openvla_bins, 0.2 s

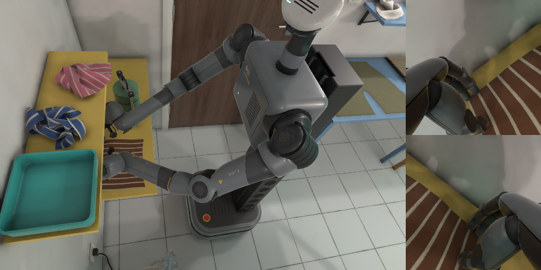R -488 33 1121, -16 56 82, -97 7 -23, 38, tips 17 20 124, 26 74 125, 6 74 124, -13 40 67. L -458 208 1008, -15 55 82, 97 -7 23, 37, tips 17 -20 124, 26 -74 124, 6 -74 125, -13 -40 67. Base. Camera 1026, 14 -56 -82

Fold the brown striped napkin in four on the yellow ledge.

128 129 129 128 128 128 99 128 128 128 128 128 128 128 128 128 128 128 128 129 129 130 128 128 128 99 128 128 128 128 128 128 128 128 128 128 128 128 128 128 128
